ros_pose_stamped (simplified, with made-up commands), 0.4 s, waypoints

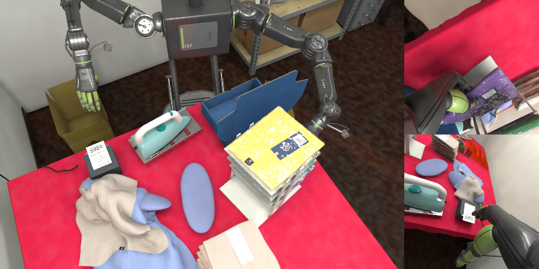R 330 -438 236, 0 0 -100, 100 0 0, 96, tips 15 -12 123, 21 106 124, 4 106 125, -13 107 122, -28 104 102. L 634 300 112, 52 -85 0, 0 0 100, 0, tips 18 -40 124, 21 -56 127, 3 -51 126, -13 -47 121, -27 -49 109. Base. Camera 1191 -122 1309, -50 6 -86, 14 99 -1
right_pose: {position: {x: 0.3304, y: -0.4381, z: 0.2359}, orientation: {x: -0.707, y: -0.707, z: 0.000, w: 0.001}}
right_gripper: {position: 0.0960}
right_thumb: {thumb_x: 0.0149, thumb_y: -0.0120, thumb_z: 0.1231}
right_index: {index_x: 0.0211, index_y: 0.1056, index_z: 0.1242}
right_middle: {middle_x: 0.0039, middle_y: 0.1063, middle_z: 0.1253}
right_ring: {ring_x: -0.0126, ring_y: 0.1067, ring_z: 0.1216}
right_little: {little_x: -0.0282, little_y: 0.1043, little_z: 0.1022}
left_pose: {position: {x: 0.6337, y: 0.2999, z: 0.1122}, orientation: {x: 0.680, y: 0.193, z: 0.190, w: 0.681}}
left_gripper: {position: 0.0000}
left_thumb: {thumb_x: 0.0178, thumb_y: -0.0401, thumb_z: 0.1241}
left_index: {index_x: 0.0207, index_y: -0.0558, index_z: 0.1267}
left_middle: {middle_x: 0.0030, middle_y: -0.0506, middle_z: 0.1260}
left_ring: {ring_x: -0.0128, ring_y: -0.0474, ring_z: 0.1214}
left_little: {little_x: -0.0272, little_y: -0.0490, little_z: 0.1093}
base: {forward: 0.0000, left: 0.0000, turn_left: 0.000}

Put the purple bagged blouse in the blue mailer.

right_pose: {position: {x: 0.3298, y: -0.4374, z: 0.2364}, orientation: {x: -0.707, y: -0.707, z: 0.000, w: 0.001}}
left_pose: {position: {x: 0.5280, y: 0.4041, z: 0.1523}, orientation: {x: 0.665, y: 0.243, z: 0.240, w: 0.664}}
left_thumb: {thumb_x: 0.0195, thumb_y: -0.0708, thumb_z: 0.1083}
left_index: {index_x: 0.0194, index_y: -0.0341, index_z: 0.1171}
left_middle: {middle_x: 0.0048, middle_y: -0.0396, middle_z: 0.1201}
left_ring: {ring_x: -0.0126, ring_y: -0.0469, ring_z: 0.1212}
left_little: {little_x: -0.0270, little_y: -0.0490, little_z: 0.1093}
base: {forward: -0.0001, left: -0.0001, turn_left: 0.000}
